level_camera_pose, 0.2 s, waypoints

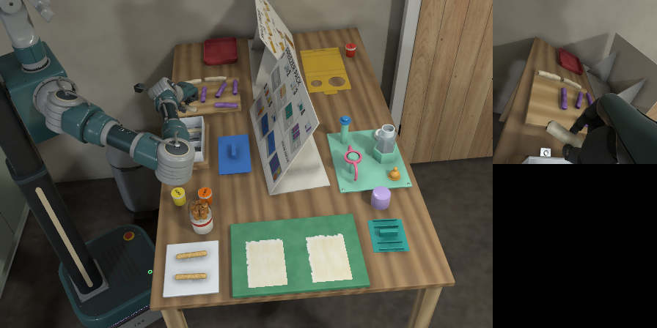R -300 1092 1389, 3 98 21, 34 -21 92, 6, tips 15 32 124, 15 60 126, 7 44 64, -10 42 58, -21 41 53. Base. Camera 1995, -6 71 71, 100 8 0
R425773597503598521534479592006t500500500i500500500m500500500r500500500l500500500 B500500500

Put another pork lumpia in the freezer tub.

R425773591501597523518477596000t501508498i501493498
